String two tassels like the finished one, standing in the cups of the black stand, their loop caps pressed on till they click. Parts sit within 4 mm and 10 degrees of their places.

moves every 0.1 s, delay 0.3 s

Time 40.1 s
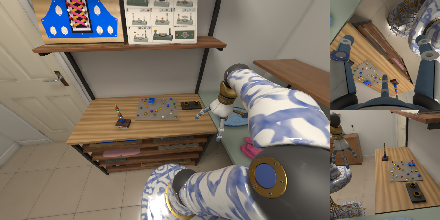C544 R553609334501600499410500457142t500418647i571541647m429541647e532541256

hold
B502500498
B509501492
B518503483
B526504475
B533504469
B538504463
B542505459
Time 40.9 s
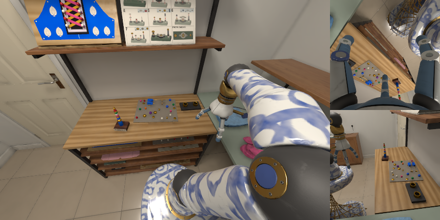C544 R553609334501600499410500457142t500418647i571541647m429541647e533541255

B545505457
B547505456
B546505456
B543505459
B538505463
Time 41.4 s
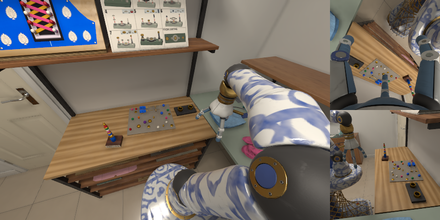C544 R553609334501600499410500457142t500418647i571541647m429541647e533541254

B533504468
B526503475
B518503483
B510502491
hold
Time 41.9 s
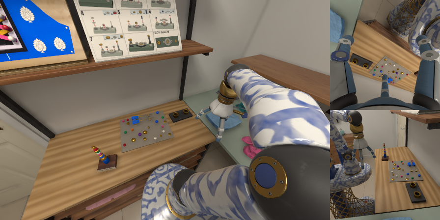C544 R553609334501600499410500457142t500418647i571541647m429541647e532541256

hold
hold
hold
hold
hold
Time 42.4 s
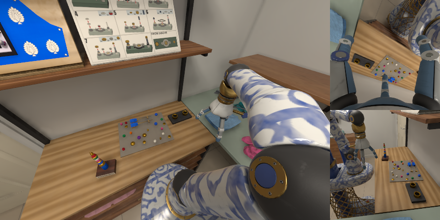C544 R553609334501600499410500457142t500418647i571541647m429541647e532541256

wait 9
R493504504500497500500t500503500i498499500m502499500
R485508508500494500500t500508500i493496500m507496500
R475514514500490500500t500512500i490494500m510494500
R467519519500487500500t500511500i491495500m509495500
R462522522500485500500t500508500i491495500m509495500
R460523523501484500500t500506500i491495500m509495500
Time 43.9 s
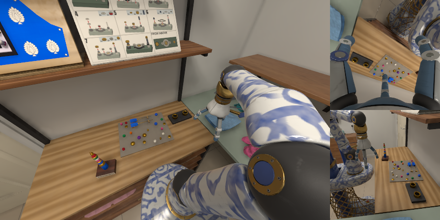C544 R549612337501600499413500451136t500424647i566538647m434538647e531540259

R460524523501483500500t500505500i491495500m509495500
R459524523501484501500t500505500i491495500m509495500
R459524524501484501500t500506500i491495500m509495500
R460523524501483500500t500507500i491494500m509494500
R460523524501483500500t500508500i490494500m510494500
